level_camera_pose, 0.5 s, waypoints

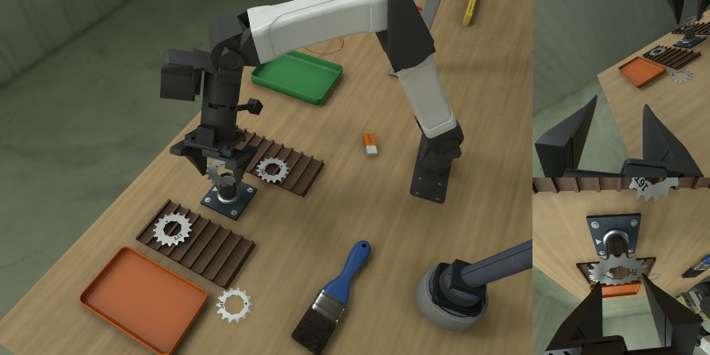R -86 572 451, -16 87 -46, 94 0 -33, 67. L -89 557 31, -67 26 70, 70 55 46, 75. Camera 665, -1 79 61, 100 1 0
R478643363484587454594500467067 L478639258433526570570555546075

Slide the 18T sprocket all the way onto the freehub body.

R478645362484587454595500468062
